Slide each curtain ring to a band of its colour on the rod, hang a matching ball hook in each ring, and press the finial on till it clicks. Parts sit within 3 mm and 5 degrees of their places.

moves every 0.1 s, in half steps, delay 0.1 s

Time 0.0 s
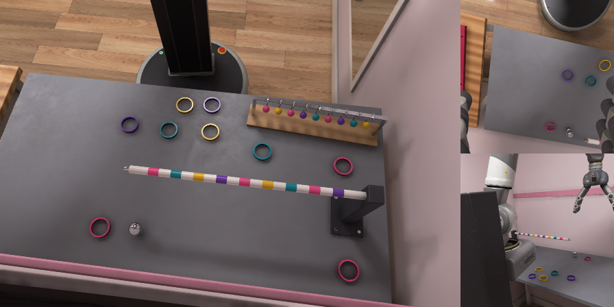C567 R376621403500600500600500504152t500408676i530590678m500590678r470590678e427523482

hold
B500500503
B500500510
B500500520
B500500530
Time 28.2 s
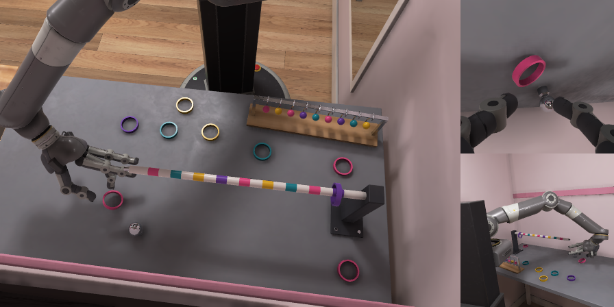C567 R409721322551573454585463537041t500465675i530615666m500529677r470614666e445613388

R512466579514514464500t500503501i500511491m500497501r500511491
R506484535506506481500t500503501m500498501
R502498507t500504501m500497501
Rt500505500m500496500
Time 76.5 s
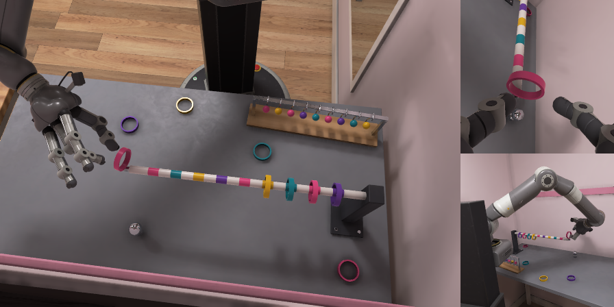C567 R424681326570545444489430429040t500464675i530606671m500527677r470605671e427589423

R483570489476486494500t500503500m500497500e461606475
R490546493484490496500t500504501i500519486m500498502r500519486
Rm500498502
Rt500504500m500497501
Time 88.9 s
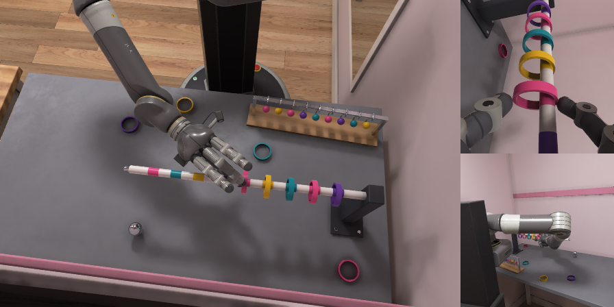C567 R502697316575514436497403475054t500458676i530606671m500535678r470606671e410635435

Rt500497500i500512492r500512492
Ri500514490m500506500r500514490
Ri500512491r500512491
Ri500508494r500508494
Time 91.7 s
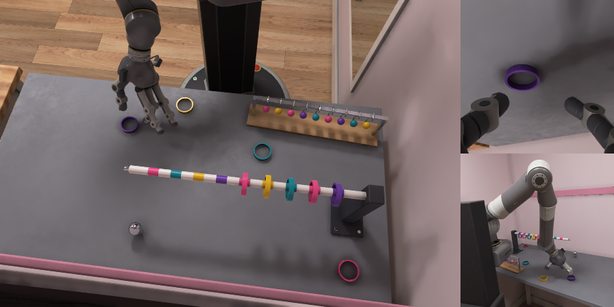C567 R423728381475583451584494446067t500454676i530624657m500544678r470622659e422581454

R496506504
hold
hold
R494516492
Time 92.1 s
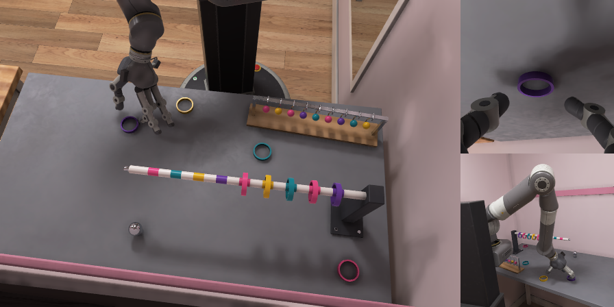C567 R421730383470582451584498446067t500454676i530624657m500544678r470622659e420584453

R488532481
R486538477
R488534481
R494520489
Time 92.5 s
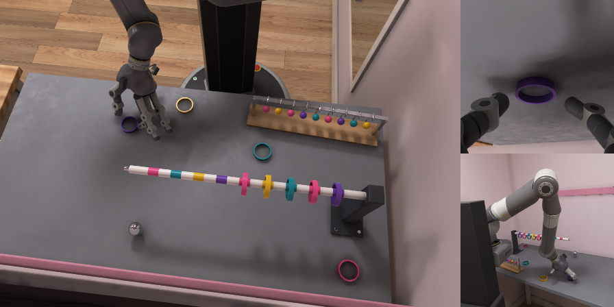C567 R418737379470582451584498446067t500454676i530624657m500544678r470622659e417592448

hold
hold
Rt500505501m500495500r500503497
hold
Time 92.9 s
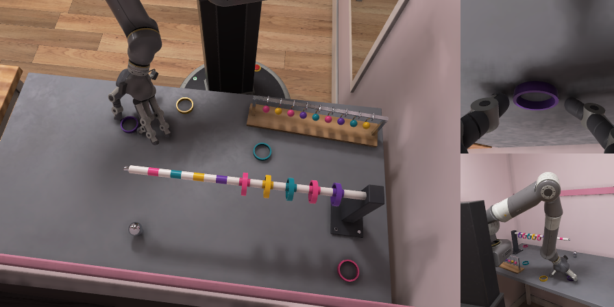C567 R418738378469582451584499446067t500454675i530624657m500544678r470622659e417592447

Rt500505500m500495500
Rt500505500m500495500
Rt500505500m500495500
Rt500505500m500494500
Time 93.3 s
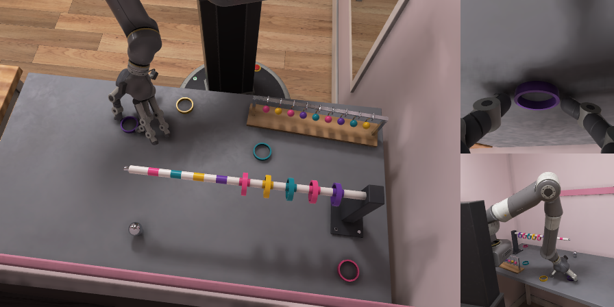C567 R418738378469582451584499446059t500456676i530624657m500539678r470621660e417592447

Rt500505500m500494500
Rt500506500m500494500
Rt500501500m500499500
Rt500504499i500499500m500495498r500502498
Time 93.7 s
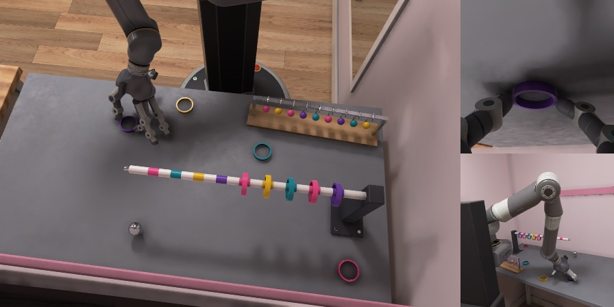C567 R418738378469582451584499446051t500458676i530624657m500533679r470621660e417592447

Rt500505499i500496504m500494498r500499501
Ri500493505r500497503
R503490500i500492506r500496503e502490513
R501466499500500494500i500492506r500496503e515464519
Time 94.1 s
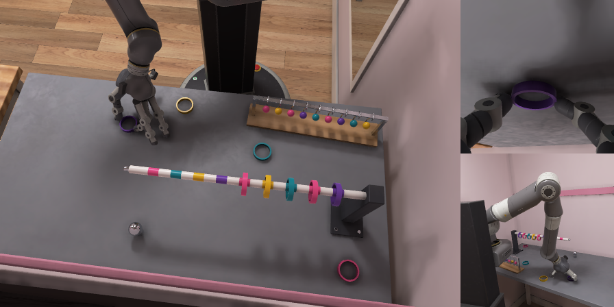C567 R418738378469582451584499446050t500458676i530619662m500532678r470618663e417592447

R498458496501504484500t500505499i500492505r500496503
R500472492502510472500i500493505r500495503
R498486485501514463500i500493504
R498490482501516457500i500495503r500496503
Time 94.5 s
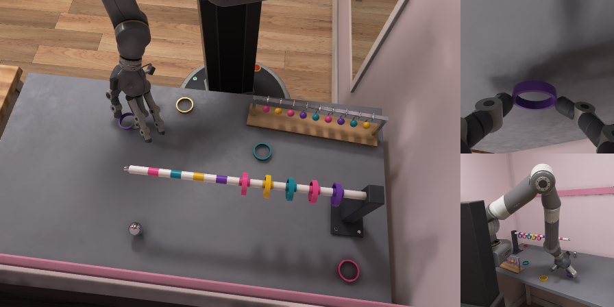C567 R418732377480586453580487441050t500459676i530610668m500532678r470612667e421584450

R498486482502516456500m500494499r500494503
R499482480501516455500
R499476475501514455500
R499470472499512453500
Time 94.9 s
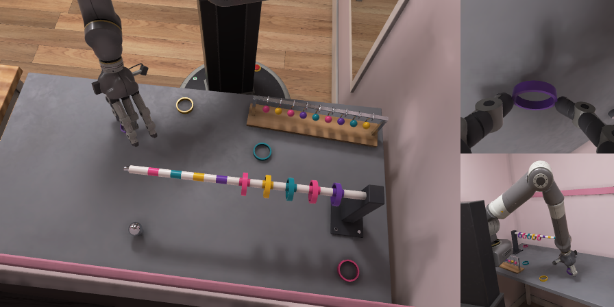C567 R418728372503589455563463432050t500459676i530606670m500532678r470606670e423581452

R503464467499512453500e498504490
R503458464499510453500e497508486
R504448457496508453500e492514488
R505440453495506452500
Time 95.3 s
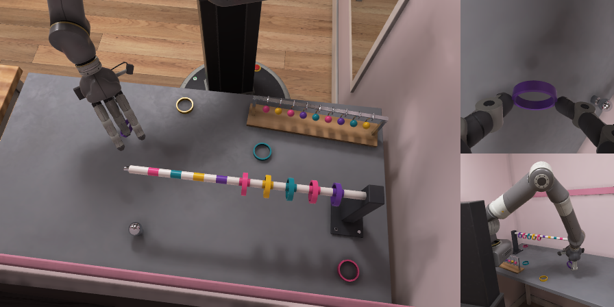C567 R419719365530583453541444428050t500459676i530606670m500532678r470605670e423581450

R507436447492504452500
R509434440492504452500
R507434430491502454500
R503442419489498455500
